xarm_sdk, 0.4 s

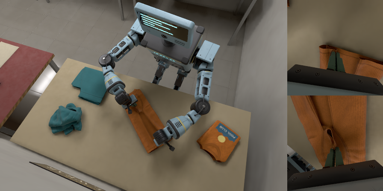R 500 -61 38, -32 19 -93, 80 -48 -37, 5. L 618 259 30, -22 12 -97, 83 -50 -25, 2. Base. Camera 907 298 1239, -38 -25 -89, -51 86 -3
right.set_servo_cartesian([500.5, -61.1, 38.3, -158.4, 0.1, 59.0])
right.set_gripper_position(35)
left.set_servo_cartesian([617.6, 258.7, 29.6, -165.4, 0.7, 59.3])
left.set_gripper_position(14)
base.move(0.0, 0.0, 0.0)

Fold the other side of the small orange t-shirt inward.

right.set_servo_cartesian([506.9, -63.7, 37.4, -161.4, 0.3, 58.9])
right.set_gripper_position(50)
left.set_servo_cartesian([621.9, 256.4, 30.7, -167.9, 0.4, 59.3])
left.set_gripper_position(0)
